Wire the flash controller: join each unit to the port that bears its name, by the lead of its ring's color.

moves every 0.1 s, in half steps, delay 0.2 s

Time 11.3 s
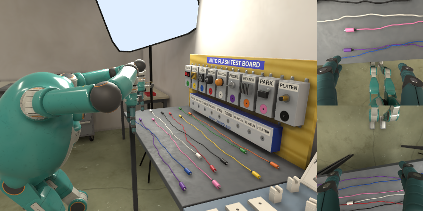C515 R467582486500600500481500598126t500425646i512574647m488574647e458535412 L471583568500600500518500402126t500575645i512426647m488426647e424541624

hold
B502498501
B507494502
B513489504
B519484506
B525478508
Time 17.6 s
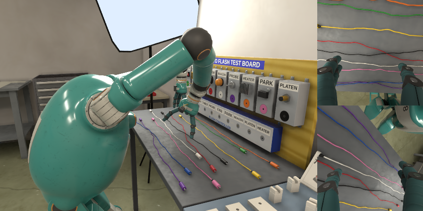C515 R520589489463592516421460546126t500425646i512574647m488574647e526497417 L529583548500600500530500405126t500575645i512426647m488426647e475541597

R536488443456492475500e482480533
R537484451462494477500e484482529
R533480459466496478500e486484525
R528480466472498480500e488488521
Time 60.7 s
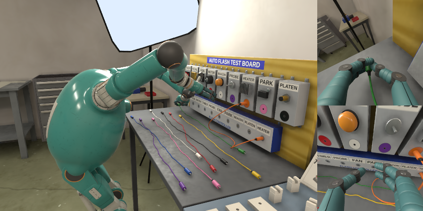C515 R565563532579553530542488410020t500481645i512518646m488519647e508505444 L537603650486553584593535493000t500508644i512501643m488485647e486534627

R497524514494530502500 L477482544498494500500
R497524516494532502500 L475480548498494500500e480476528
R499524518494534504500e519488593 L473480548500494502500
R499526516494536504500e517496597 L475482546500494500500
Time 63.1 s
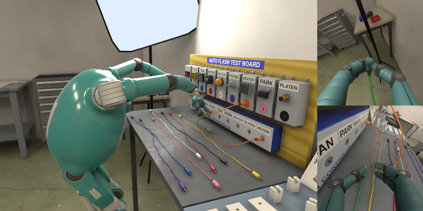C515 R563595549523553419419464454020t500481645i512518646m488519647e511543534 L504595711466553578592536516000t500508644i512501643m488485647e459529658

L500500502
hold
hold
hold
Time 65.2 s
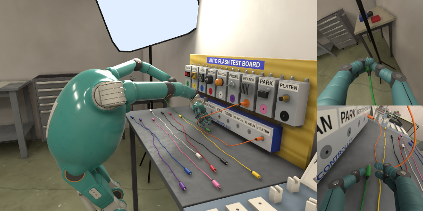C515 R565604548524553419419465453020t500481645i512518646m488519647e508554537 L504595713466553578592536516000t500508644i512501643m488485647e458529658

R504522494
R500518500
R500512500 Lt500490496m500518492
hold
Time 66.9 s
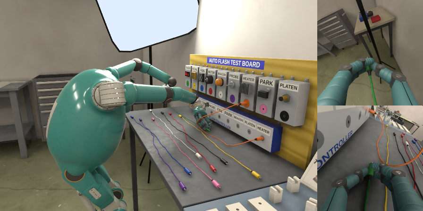C515 R566610546525553419419465453007t500487645i512509647m488514648e507560537 L504595713466553578592536516000t500508645i512501643m488485647e458529658

Rt500517493i500488494m500483493
Rt500527485i500481488m500474487
Rt500527484i500482489m500472486
R498508500m500470485
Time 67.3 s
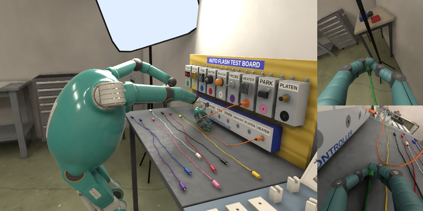C515 R566610546524553419419465453001t500490644i512503645m488514647e507560537 L504595713466553578592536516000t500508645i512501643m488485647e458529658

hold
hold
hold
hold
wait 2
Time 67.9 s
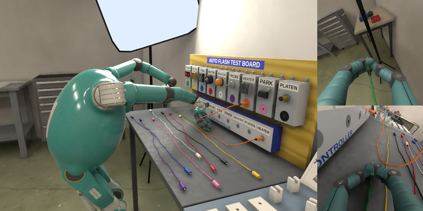C515 R566610546524553419419464453000t500492643i512497641m488514647e507560537 L504595713466553578592536516000t500508645i512501643m488485647e458529658

R498506500
R498500500
R498492500
R500480502t500523486m500469484
R498470506t500518490i500491495m500472486
R497466508t500513494i500496498m500477489
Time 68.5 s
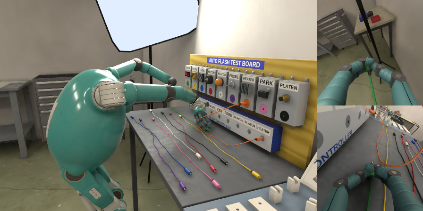C515 R566609546524553419420464453000t500493643i512497641m488514647e508558536 L504595713466553578592536516000t500508645i512501643m488485647e458529658

R497472508t500507497i500500501m500481492
R498482506t500507497
R498492504i500499499m500482492
hold
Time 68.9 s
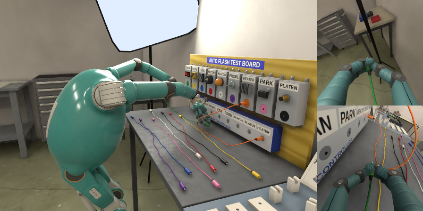C515 R565603548524553419419464453000t500491643i512498643m488514647e508553537 L504595713466553578592536516000t500508645i512501643m488485647e458529658

hold
hold
R498500502500496500500 L502498494500502500500
R494498506500492500500 L503494488500506500500
R493494511500488500500 L505488480500512500500
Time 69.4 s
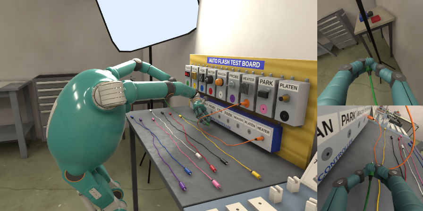C515 R565602548524553419419464453000t500491644i512499642m488514647e508553537 L504595713466553578592536516000t500508645i512501643m488485647e458529658

R487492517500482500500 L506484469500518500500
R484488525500474500500 L509480459500526500500
R482486529500470500500 L512474451498532500500
R480486532500466500500 L514472447498534500500
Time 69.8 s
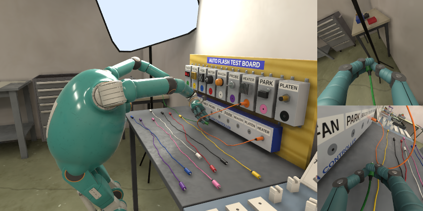C515 R564601551532553421424464445000t500491644i512499642m488514647e511546535 L505592708473553580593536507000t500508645i512501643m488485647e455525659

R478486532500464500500 L514472445500534500500
R478486532502464500500 L514472445500536500500
R480486530502464500500 L514472447500538500500e461488513
R480484530500464500500 L514472447500538502500e461490513
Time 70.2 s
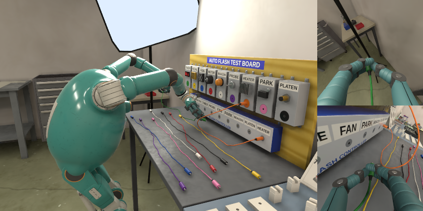C515 R560598558551553432441464428000t500491644i512499642m488514647e511535532 L509587697494554584592536484000t500508645i512501643m488485647e448519661

R480484532500464500500 L514472447500538502500
R480484532500462500500 L516470447498538500500
R478488532500462500500 L514472447498538500500
R480486532500464500500 L514470447500538500500
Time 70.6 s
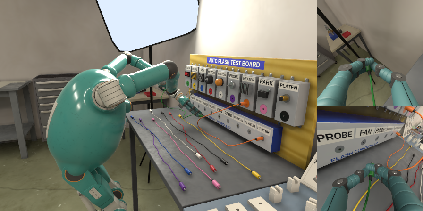C515 R556594565568553449463465414000t500491644i512499642m488514647e511525530 L512580685518554582583536458000t500508645i512501643m488485647e440516664

R480484532500464500500 L514472447500538500500
R480486530500462500500e493464490 L514472447500538500500
R482486529500462500500 L514472449500538500500
R482484529500464500500 L516470449498538500500
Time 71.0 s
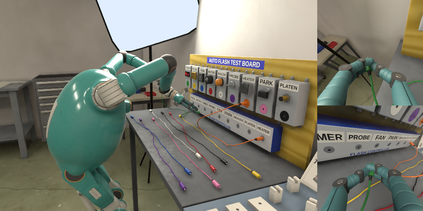C515 R551591572580553470488465407000t500491644i512499642m488514647e510518528 L516574673541554573567536435000t500508645i512501643m488485647e432515665

R482488529500464500500 L516474449498538500500
R482484531500464500500 L516470449500536500500
R484486529500466500500 L516472449500536500500
R494494529500470500500 L521474452498534500500
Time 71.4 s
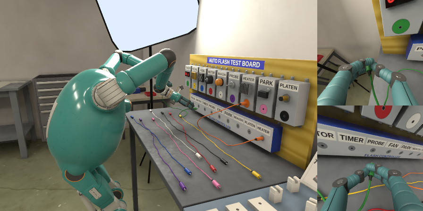C515 R547588579585552494515465408000t500491644i512499642m488514647e508511525 L520567661561554558546536419000t500508645i512501643m488485647e425514667

R504504528500474500500 L527478460498530500500
R522516526500480500500 L538488475500524500500
R536526525500486500500 L549496488500518500500e521490492
R546530523500492500500 L554504500500510500500e533488490
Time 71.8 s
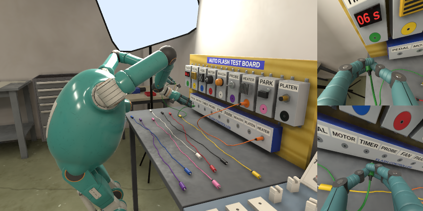C515 R546587586584552513536464414000t500491644i512499642m488514647e509509522 L525562650573555541524535410000t500508645i512501643m488485647e421514667

R545530517 L553506508500506500500e537492489
R539520513 L543508511
R527512508 L531508510
R516504505 L519504507
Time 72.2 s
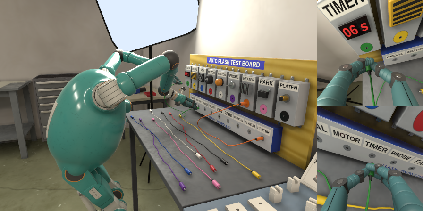C515 R555593591583552519541464416000t500491644i512499642m488514647e512515522 L536562649576555534516536408000t500508645i512501643m488485647e428512665

R508502503 L508500503
hold
R500500500 L500500500
hold
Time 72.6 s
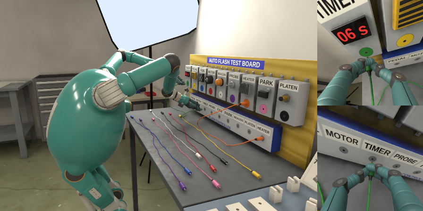C515 R559595593583552519541464416000t500491644i512499642m488514647e513518523 L541563651576555534515535408000t500508645i512501643m488485647e432512664

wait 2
R502500500 L502500504500502498500
R506502500500500498500 L505500508500506498500
R508502501 L507500508500506498500
R506502502 L507502508502504498500
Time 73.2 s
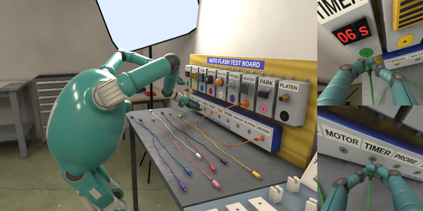C515 R559595593583552519541464416000t500491644i512499642m488514647e513518523 L541563651577554533514535408000t500508645i512501643m488485647e431512664

R506502502 L508500505
R506502502t500508497m500481492 L508500505500502500500
R506500502e496500506 L508500503
R508500501 L508500503
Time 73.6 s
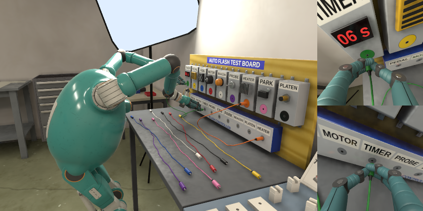C515 R561595593584551519541464416000t500491644i512499642m488514647e514518523 L543563652579553531512536407000t500508645i512501643m488485647e431513665

R510500503 L510500503
R512504503 L512502503
R514500503 L512500503t500487493i500504498m500518492
R514498503t500513494i500496498m500480490 L512502505t500484492i500507497m500520491
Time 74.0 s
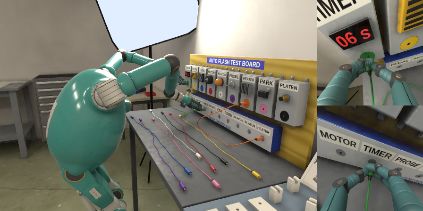C515 R562595593584552519541464416000t500490644i512499642m488513647e513519523 L544563653579554530512536407000t500508645i512501643m488486647e432512664

R518500503t500516492i500493497m500478489 L515502507t500481490i500509496m500523490
R520500503t500519490i500491495m500475487 L517502507t500478488i500511494m500525488
R524500502t500521488i500490494m500473486 L521502509t500476485i500512492m500528486
R530500504t500524486i500489493m500471484 L525504510t500473483i500514491m500530484
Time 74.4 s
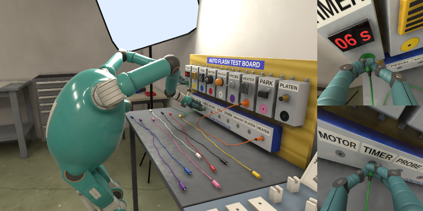C515 R563595594583552519542464416000t500491644i512497642m488513647e514519523 L546563653579554530512535407000t500508644i512502643m488486647e433512664

R532502504t500525485i500488492m500470483 L525506510
R528502502t500526483i500489493m500472486 L521504510t500473482i500512492m500528487
hold
R528504502
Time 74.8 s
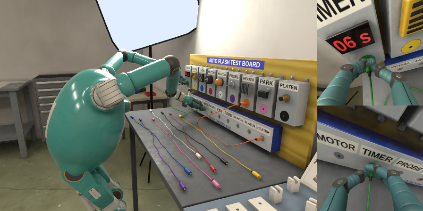C515 R565595594583552519542464416000t500492643i512495641m488513647e514520523 L547563654579554530512535407000t500507644i512504641m488486646e435512664

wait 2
R514502501t500513494i500494497m500485495 L510502505t500485493i500506497m500515495
R504500500500500500500t500500501i500499500m500499500 L502500502t500500501i500501500m500501500
R502500500t500499500i500502500m500501500 L500500502t500502500i500499500m500499500
Rt500498500i500503500m500502500 L502502500500500500500t500502500i500498500m500498500
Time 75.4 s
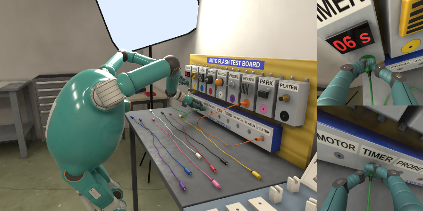C515 R565595594583552519541464416000t500492643i512496641m488514647e514520523 L547563653579554531512536407000t500507644i512504642m488485647e435512664

R500500500t500497499i500504499m500503499 L500502500t500503499i500497499m500497499
R494498496t500494500i500512502m500505499 L494500498t500507500i500487501m500494499
R481494493t500494501i500516504 L484496495t500508501i500484504m500494500
R467488490t500494502i500516505m500501500 L473490490t500507501i500484504m500497500
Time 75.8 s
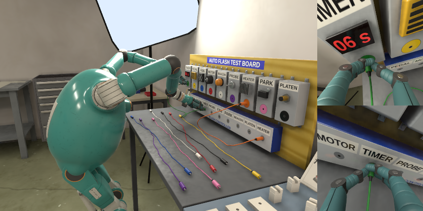C515 R564595594583552519542464416002t500488643i512499641m488517647e514519523 L547563653579554531512535407002t500510644i512501642m488482647e434513664

R453480487t500496502i500511503 L461484487i500489503m500502500
R445472482i500507502 L455478485t500503501m500504500
R440464472500502500500t500498501e481452489 L451470484i500496501
R441462460500506500500e479448488 L449462482500498500500e454494503
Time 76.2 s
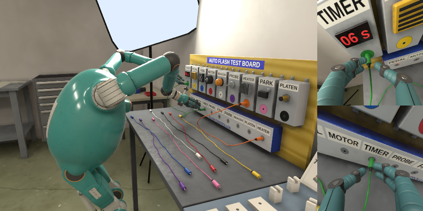C515 R556592592583552519542464417018t500482645i512515646m488519647e513516522 L540561651579554531512536407020t500518645i512484646m488479646e429513665

R448464444500512500500e485456481 L451460484500494500500
R457468429500518502500e488456473 L459462485500490500500
R468476416500522502500 L473472488500484500500
R477484405498526500500 L483484491500476500500
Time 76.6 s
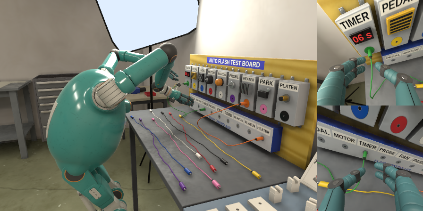C515 R544583581584552515537464414020t500481645i512518646m488519647e509505518 L529552648578553533515536408021t500519645i512482646m488481646e420512666

R482488397498528500500 L493496490500472502500
R484488395500530500500 L499500492500470500500
R490490396500530502500e501480460 L502502494500466500500
R496492398500530502500e503482456 L502504494500466500500
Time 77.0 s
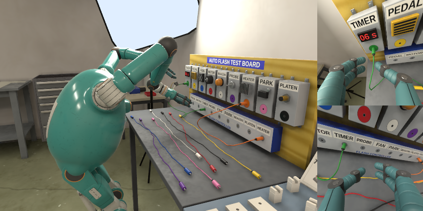C515 R539579560585552498520464409020t500481645i512518646m488519647e509498511 L525549646571553546531536412021t500519645i512482646m488481646e423508664

R506494397500530500500e506488449 L504504494500468500500
R516498397498530500500e510494445 L504506496500468500500e555478464
R527498398498528500500e512496439 L504504496500466500500
R531498399500528500500e511498433 L502502494500466500500
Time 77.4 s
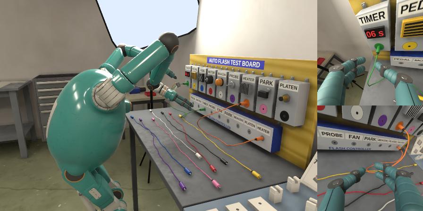C515 R539578536583553480500465406020t500481645i512518646m488519647e510494500 L525550645557553562552535422021t500519645i512482646m488482646e436503658

R533502399500530500500e520516422 L501508492500468500500
R535502399498530500500e524528412 L501514490500468500500
R537500399498528500500e512520413 L501518480500468500500
R535500399500528500500e500512422 L500532468500468502500
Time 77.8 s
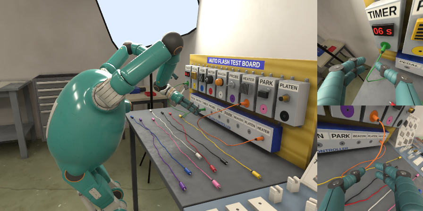C515 R546578514576553462479465409020t500481645i512518646m488519647e513495485 L525551644540553575570535438021t500519645i512482646m488482646e447499650

R533500399500528500500e496514422 L499546456500470502500
R535502399500528500500e498530414 L498558446500470500500e574512436
R535504397500530500500e496534416 L498566440500470500500e570506417
R535502397500530500500e488528425 L497566438500470500500e566508411
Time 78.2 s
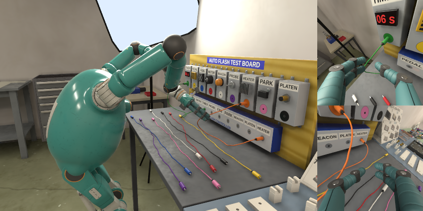C515 R553578491566553447461465415020t500481645i512518646m488519647e514499466 L525559636521553582582536456021t500519645i512482646m488482646e461500639

R533510399498528500500e491538428 L495566438500468500500e562520411
R531518401498526500500 L495570438500468500500e558532416
R529530404500528500500 L497570438500470500500e553546428
R527536408500528498500e497542458 L495568438500470500500
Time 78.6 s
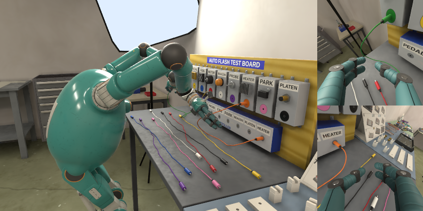C515 R560579468553553434443464426020t500481645i512518646m488519647e512507448 L523574623501553585590536477021t500519645i512482646m488482646e476502621

R525544408500528500500e499548462 L496568440498470500500e543556437
R525548408500528500500e500546468 L500568442498470500500e533558433
R526548412500526500500e505542480 L509564453500474498500e530562444
R530550420498524500500e512536495 L518558469500480498500
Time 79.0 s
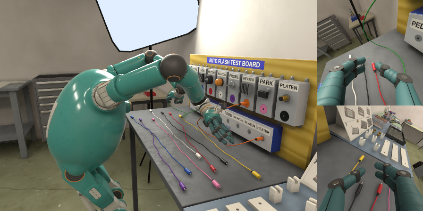C515 R566588448537553424429464440020t500481645i512518646m488519647e511516439 L522589610481553583593536498021t500519645i512482646m488482646e487514605

R539548437498520498500e518538505 L531550486500486500500
R547542458500514498500e523538512 L542538499500492500500
R551534482500508500500 L548526504500496500500
R550524504500504500500 L549512506
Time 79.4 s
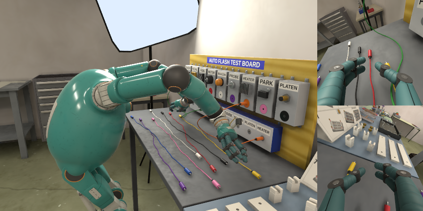C515 R573599432524553418419464453020t500481645i512518646m488519647e513525437 L526601603470552580593536512021t500519645i512482646m488482646e492528595

R542512521 L540502501
R530502526 L530498494
R514498525 L517496487
R501496520 L509496485
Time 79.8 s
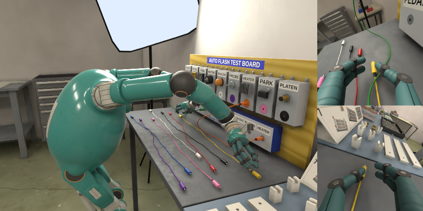C515 R583603433521553418418464456020t500481645i512518646m488519647e519531444 L536604604468553579592536513021t500519645i512482646m488482646e494539589

R497496514 L503498488
R497496508 L501498492
R498498504
hold
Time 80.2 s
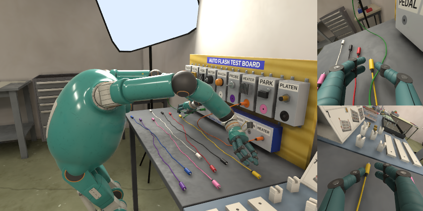C515 R584602437521553418418464456020t500481645i512518646m488519647e521531447 L538603601469552579593536513021t500519645i512482646m488482646e494543585

hold
R502504496500502500500 L498504504500504500500
R505508490500504500500 L495508510498506500500
R509514483500504500500 L491514517498508500500
R511518483500504500500 L491518519498510500500
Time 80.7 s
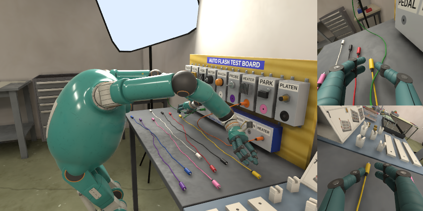C515 R584603437521553418418464456020t500481645i512518646m488519647e521531447 L538603601470552580593536512021t500519645i512482646m488482646e494542585

R509522487 L495522512
R504524496 L498522504500502500500
R500520498 L500518500
R500510498 L500512500
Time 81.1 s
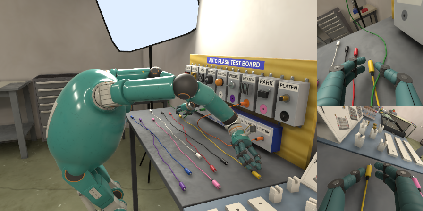C515 R586606433518553417416464458020t500481645i512518646m488519647e522534448 L536607604474554581593536506021t500519645i512482646m488482646e494539590

R500504500
hold
hold
hold
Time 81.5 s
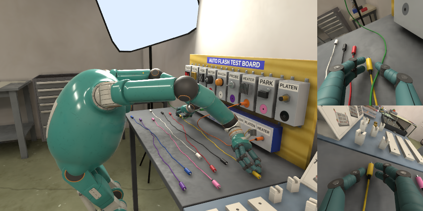C515 R586609433519553417416464458020t500481645i512518646m488519647e523536449 L536610604475553581593536506021t500519645i512482646m488482646e494541589

R502502498t500505500i500496500m500495500 L498504502t500495500i500504500m500504500
R504504496500502498500 L496508504
R502506496t500505500i500496500m500495500 L496510504502500500500t500495500i500504500m500505500
R500506500t500505500i500496500m500495500 L498510502t500495500i500504500m500505500
R500506500t500505500i500496500m500495500 L498510500t500496500i500504500m500505500
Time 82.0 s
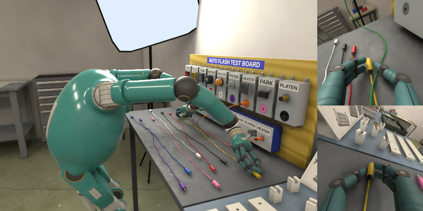C515 R586610433518553417416465459015t500484645i512516646m488516647e523536449 L536610605475553581593535506015t500516645i512484646m488484646e494541590

R500508500t500499500i500496500m500499500 L496512500t500496500i500504500m500499500
Rt500498500i500496500 L496512500t500501500i500504500
Ri500496500m500499499 Li500504500
Ri500496500 Li500504500
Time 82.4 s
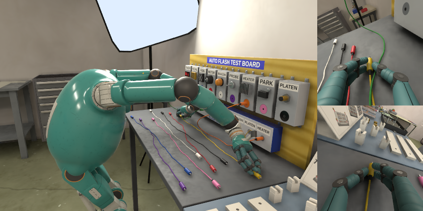C515 R586610433519553417416465459007t500488645i512511646m488514648e523537449 L536611605476553581594534506008t500512645i512488646m488486647e494542589

Ri500496500 Li500505500
Rt500503499i500497499m500494498 Li500505500
Rt500515493i500489494m500485494 Li500505500
Rt500526485i500481489m500476489 Li500505500
